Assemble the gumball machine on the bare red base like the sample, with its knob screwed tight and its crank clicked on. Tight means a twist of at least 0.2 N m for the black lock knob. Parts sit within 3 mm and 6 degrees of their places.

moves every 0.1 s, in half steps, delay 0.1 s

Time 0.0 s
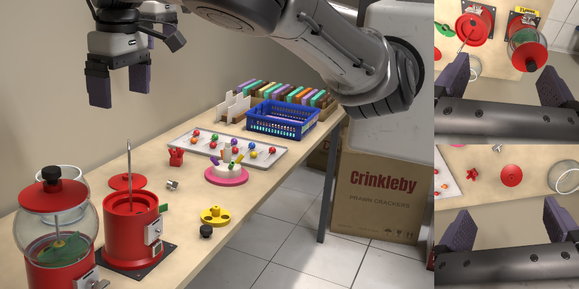C522 R465557550500600500454500411094e541525579 L462559437500600500454500411094e507505369

hold
B500500503
B500501511
B500503524
B500504536
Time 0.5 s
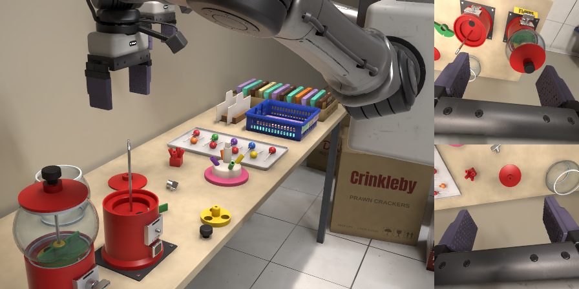C522 R463557546500600500457500410094e537525576 L464559433500600500457500410094e511505366

B500505547
B501506557
B501507566
B501508572
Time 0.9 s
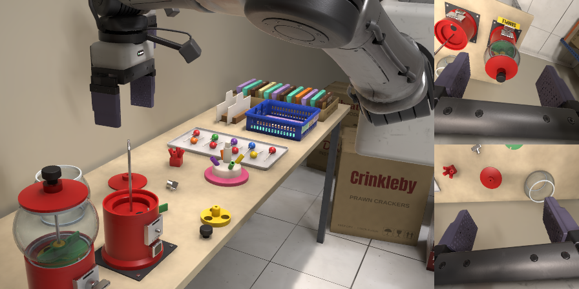C522 R452557522500600500471500404094e521525563 L471559410500600500472500404094e528505351

B502509578
B503509582
B503509583
B503509582
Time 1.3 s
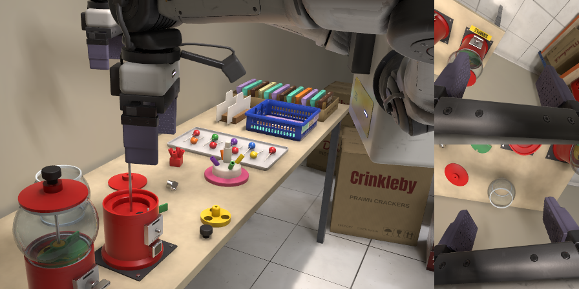C522 R444557483500600500494500400094e501525539 L487559378500600500494500400094e556505334

B503508579
B504507575
B504507570
B504506563
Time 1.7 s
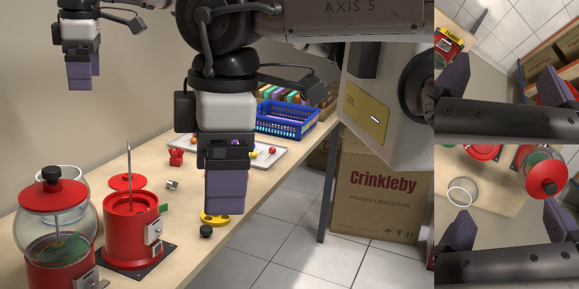C522 R443557446500600500516500401094e487525513 L509559353500600500516500401094e585505325

B504505553
B503503543
B502502531
B501502520
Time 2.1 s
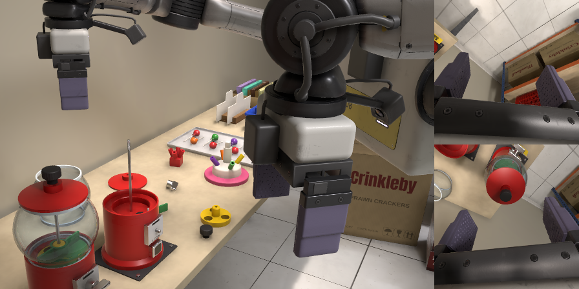C522 R447557424500600500529500404094e481525497 L524559341500600500529500404094e603505323

hold
hold
hold
hold
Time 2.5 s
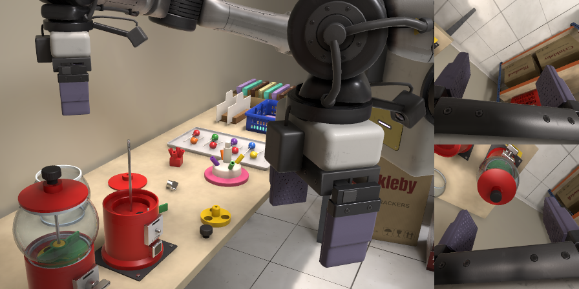C522 R447557422500600500530500405094e481525495 L525559339500600500530500405094e605505323

hold
hold
hold
R500500504500500500472
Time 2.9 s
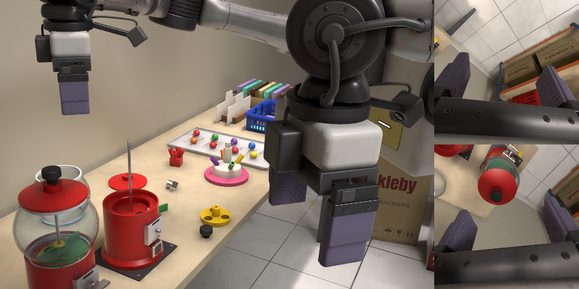C522 R447557422500600500530500405094e481525495 L525559339500600500530500405094e605505323

R505498520499502503500
R510496543498506504500
R516492575499510506500
R520490601498514508500
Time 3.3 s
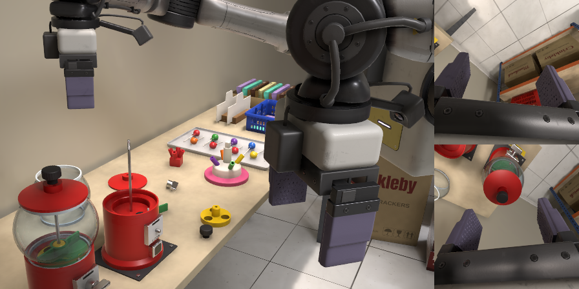C522 R449556430497600499526500404070e479524506 L525559339500600500530500405094e605505323

R525494616498516508500
R528500621498516508500
R528514621498514508500
R526530618498512508500
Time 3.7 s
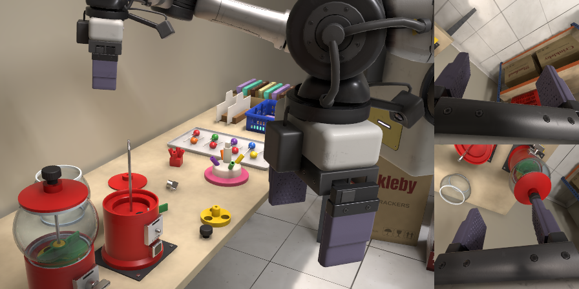C522 R455556454490599498516500401066e479524533 L525559339500600500530500405094e605505323

R526550614500512507500
R526564606500512504500e527528608
R523578598500510504500
R521584591500506504500
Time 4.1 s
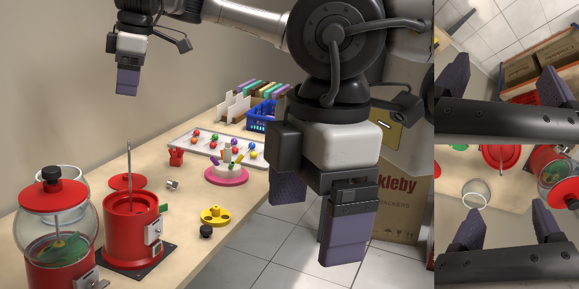C522 R460568476485599498508500400066e484530556 L525559339500600500530500405094e605505323

R520588586499506503500
R519590584501506502500
R520592586502506503500
R520590586500506504500
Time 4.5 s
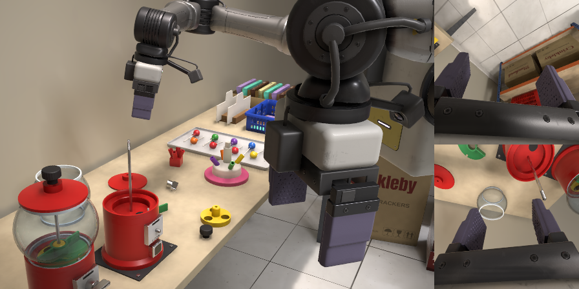C522 R464587494482598499504500400066e493541573 L525559339500600500530500405094e605505323

R519590584499506503500
R519590584499506503500
R520590586500506504500
R520588586500506504500
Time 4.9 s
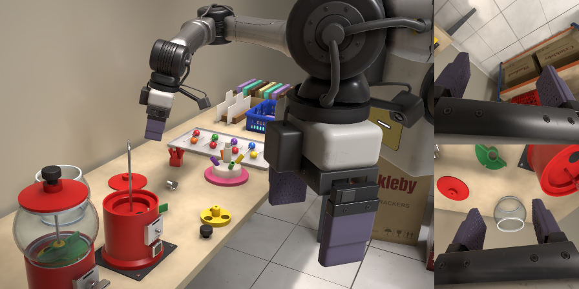C522 R469606511480598500500500400066e505549588 L525559339500600500530500405094e605505323

R520590586500506504500
R520590586500506504500
R520590586500508504500
R519590584500508504500
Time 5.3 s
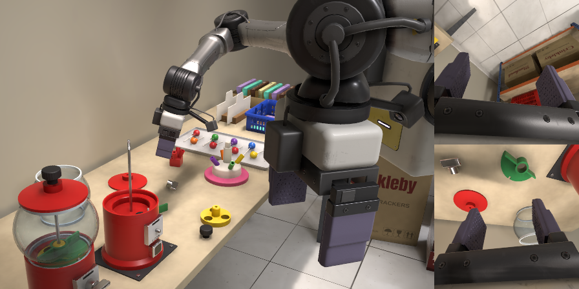C522 R473624529477597501495500400066e518553598 L525559339500600500530500405094e605505323

R519590584500506504500
R520588586500506504500
R520584582500506504500
R517576574
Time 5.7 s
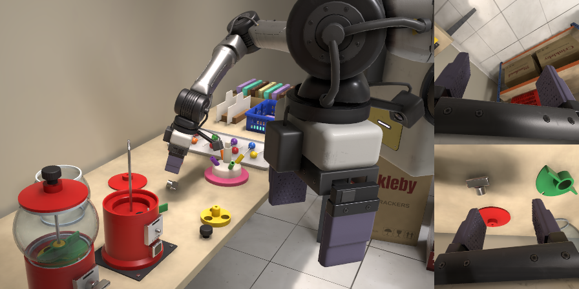C522 R477643546474596502490500400066e528555603 L525559339500600500530500405094e605505323

R511558556501504502500
R509538537
R504518518
hold
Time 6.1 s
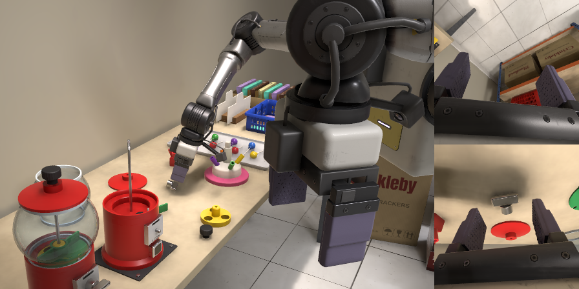C522 R479652555473596503489500401066e530555604 L525559339500600500530500405094e605505323

hold
hold
R488516500
R479534501498502501500e473510486
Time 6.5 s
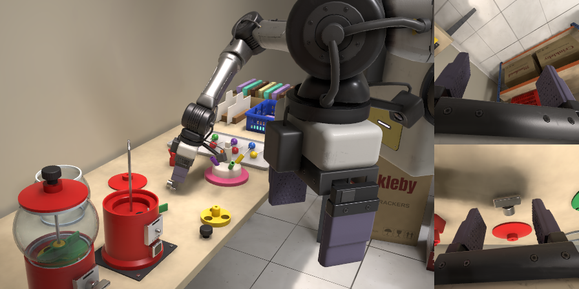C522 R479653555473596503489500401066e529556603 L525559339500600500530500405094e605505323

R481542500e468514482
R486538500499500503460e474512485
R496530500500500500460
R499520503500500500460
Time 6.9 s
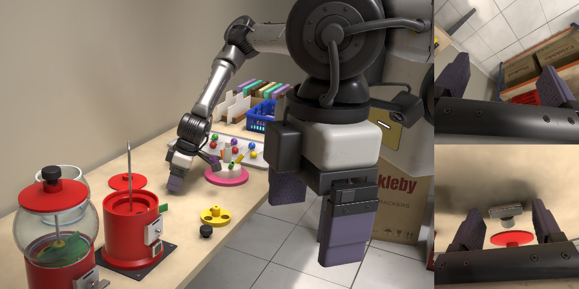C522 R476660555472596503488499401064e524559600 L525559339500600500530500405094e605505323

R500508500500500500460
R500504500500500500460
R500502496500500500460
R500502496500500500490
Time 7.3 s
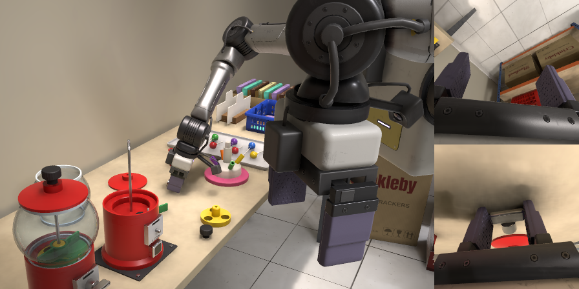C522 R476661556472596503488500401045e523559600 L525559340500600500530500405094e605505323

R501502497500500500490
R501502497500500500490
hold
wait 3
R500484500
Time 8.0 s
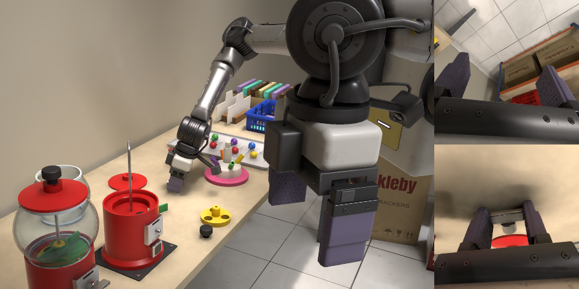C522 R476661555472596503488500401045e523559600 L525559339500600500530500405094e605505323

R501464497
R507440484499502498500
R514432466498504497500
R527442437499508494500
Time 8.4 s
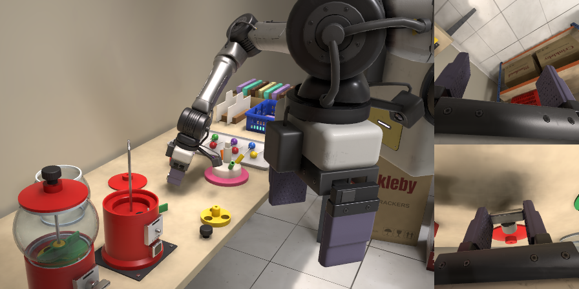C522 R477651552473596503487499401045e527556602 L525559339500600500530500405094e605505323

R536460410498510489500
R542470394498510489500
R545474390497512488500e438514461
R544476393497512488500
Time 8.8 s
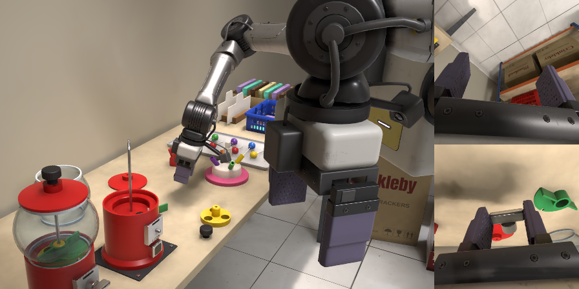C522 R485644532481598504479499402045e518558597 L525559339500600500530500405094e605505323

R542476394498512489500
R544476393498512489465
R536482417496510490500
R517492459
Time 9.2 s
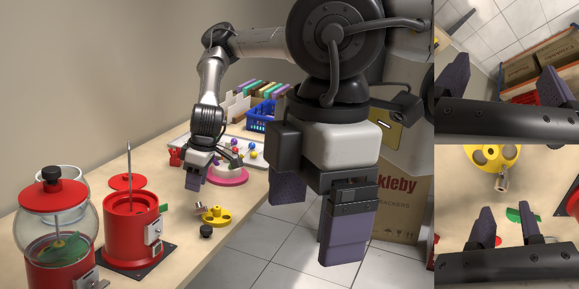C522 R493639511488599503471500404035e505562586 L525559339500600500530500405094e605505323

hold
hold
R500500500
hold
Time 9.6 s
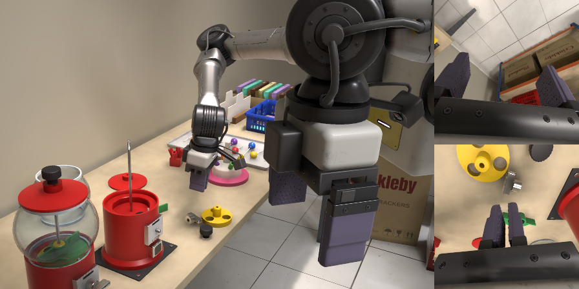C522 R494639510489599503470499405000e504563585 L525559339500600500530500405094e605505323

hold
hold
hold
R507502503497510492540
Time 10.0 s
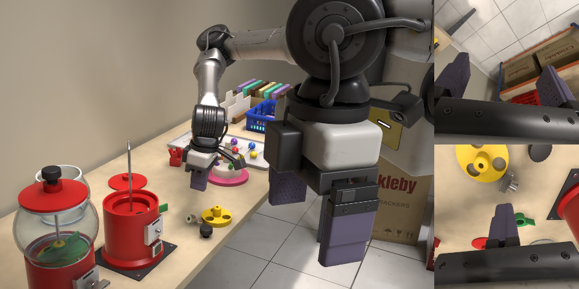C522 R494639510489599503470499404000e504563585 L525559339500600500530500405094e605505323

R513504506493522481540
R520508509486538469540
R523508511480550460540
R526508512473558456537
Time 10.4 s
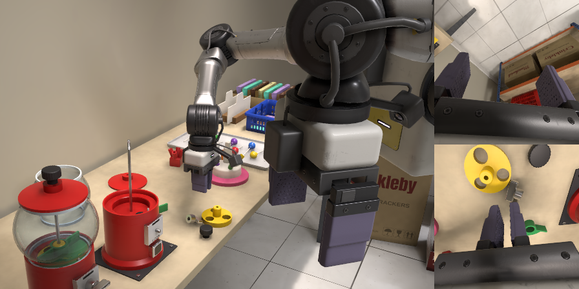C522 R498640512508599494448499415022e508562588 L525559339500600500530500405094e605505323

R527508509466560457500
R525508510461562460500
R524508509456562464500
R521506508451562469500
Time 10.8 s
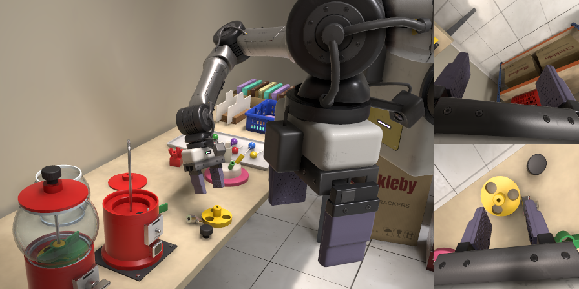C522 R503641514526588460416500445050e519561597 L525559339500600500530500405094e605505323

R519504507450560477500
R513502506456552482500
R509502504462544488500
R507502503468538494500
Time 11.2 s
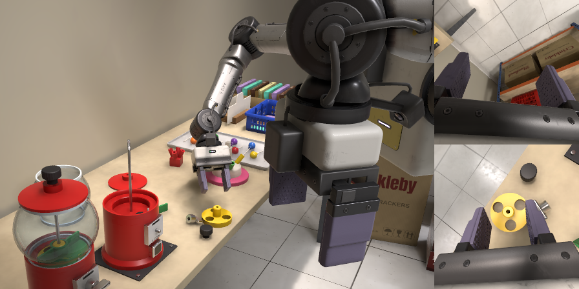C522 R506642515515567427402500480050e529559603 L525559339500600500530500405094e605505323

R506502506475530497500
R505500504482522497500
R501500502
hold
